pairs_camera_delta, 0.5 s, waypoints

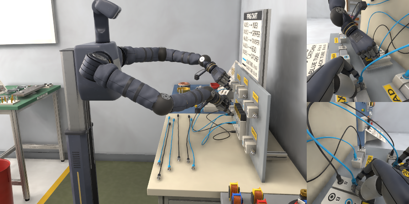R 410 59 1597, 79 60 13, 4 -26 96, 0, tips 17 36 124, 16 56 126, 7 45 63, -10 42 56, -22 41 51. L 420 -77 1661, 77 64 2, 19 -26 95, 0, tips 17 -36 124, 16 -57 125, 6 -45 63, -10 -42 56, -22 -42 51. Base. Camera 604, -3 -97 -26

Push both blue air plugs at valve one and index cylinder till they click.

R: position x=-2 y=+2 z=-1 rotation rx=-0.1 ry=+0.2 rz=+0.2 thumb thumb_x=-1 thumb_y=+19 thumb_z=-7 index index_x=+4 index_y=-22 index_z=-10 middle middle_x=+0 middle_y=-1 middle_z=+0 ring ring_x=+0 ring_y=+0 ring_z=+0 little little_x=+1 little_y=-1 little_z=+1 | L: position x=-2 y=+1 z=+0 rotation rx=+0.0 ry=-0.1 rz=+0.0 grip=+1 thumb thumb_x=+1 thumb_y=-22 thumb_z=-9 index index_x=+4 index_y=+20 index_z=-9 middle middle_x=+0 middle_y=+1 middle_z=+0 ring ring_x=+0 ring_y=+0 ring_z=+0 little little_x=+1 little_y=+0 little_z=+0 | base forward=+0 left=+0 turn_left=+0.0
